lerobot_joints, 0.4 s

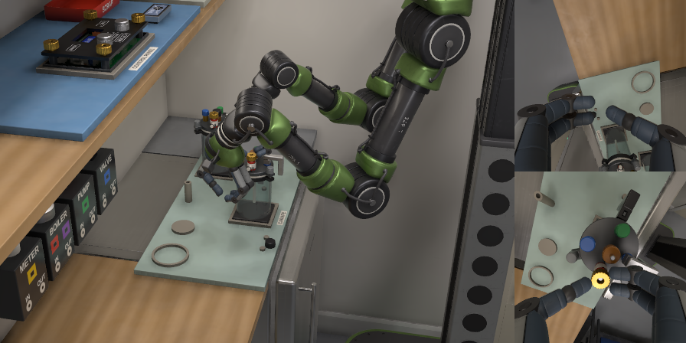R joints -43 22 106 -8 -88 -170, 486 134 210, 0 0 -100, -87 -50 0, 21, tips 0 -19 129, 12 19 131, -12 19 131. L joints 31 15 123 31 -107 148, 487 400 247, 1 0 -100, 95 -33 1, 13, tips 0 16 129, 12 -15 131, -12 -15 130. Torso joints 699. Base. Camera 124 1795 1117, 18 -85 -49, -98 -21 0
{"right_j1.pos": -42.8, "right_j2.pos": 21.6, "right_j3.pos": 106.0, "right_j4.pos": -8.2, "right_j5.pos": -88.3, "right_j6.pos": -170.0, "right_grip.pos": 17, "right_thumb_x.pos": 0.0, "right_thumb_y.pos": -19.2, "right_thumb_z.pos": 129.4, "right_index_x.pos": 11.5, "right_index_y.pos": 19.0, "right_index_z.pos": 131.0, "right_middle_x.pos": -11.5, "right_middle_y.pos": 18.6, "right_middle_z.pos": 131.2, "left_j1.pos": 30.9, "left_j2.pos": 15.4, "left_j3.pos": 123.1, "left_j4.pos": 31.2, "left_j5.pos": -107.0, "left_j6.pos": 147.9, "left_grip.pos": 11, "left_thumb_x.pos": 0.0, "left_thumb_y.pos": 15.7, "left_thumb_z.pos": 129.3, "left_index_x.pos": 11.5, "left_index_y.pos": -14.9, "left_index_z.pos": 130.5, "left_middle_x.pos": -11.5, "left_middle_y.pos": -14.6, "left_middle_z.pos": 130.5, "t1.pos": 699.2, "forward.pos": 0.0, "left.pos": 0.0, "turn_left.pos": 0.0}

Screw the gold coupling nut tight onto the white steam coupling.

{"right_j1.pos": -43.0, "right_j2.pos": 21.4, "right_j3.pos": 105.7, "right_j4.pos": -8.4, "right_j5.pos": -87.9, "right_j6.pos": -169.7, "right_grip.pos": 10, "right_thumb_x.pos": 0.0, "right_thumb_y.pos": -16.2, "right_thumb_z.pos": 128.7, "right_index_x.pos": 11.5, "right_index_y.pos": 12.8, "right_index_z.pos": 130.0, "right_middle_x.pos": -11.5, "right_middle_y.pos": 13.1, "right_middle_z.pos": 130.2, "left_j1.pos": 30.9, "left_j2.pos": 15.4, "left_j3.pos": 123.0, "left_j4.pos": 31.2, "left_j5.pos": -107.0, "left_j6.pos": 147.9, "left_grip.pos": 11, "left_thumb_x.pos": 0.0, "left_thumb_y.pos": 15.5, "left_thumb_z.pos": 128.9, "left_index_x.pos": 11.5, "left_index_y.pos": -14.6, "left_index_z.pos": 130.4, "left_middle_x.pos": -11.5, "left_middle_y.pos": -14.2, "left_middle_z.pos": 130.4, "t1.pos": 699.1, "forward.pos": 0.0, "left.pos": 0.0, "turn_left.pos": 0.0}
